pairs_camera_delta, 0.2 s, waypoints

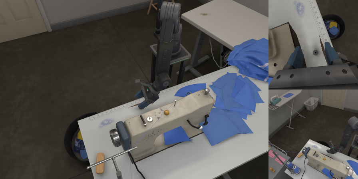R 33 62 1109, -65 60 48, -23 -75 62, 60. Camera 973, -2 -63 -77

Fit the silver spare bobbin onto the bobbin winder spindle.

position x=+0 y=+1 z=+1 rotation rx=+0.0 ry=-0.3 rz=-0.4 grip=-20
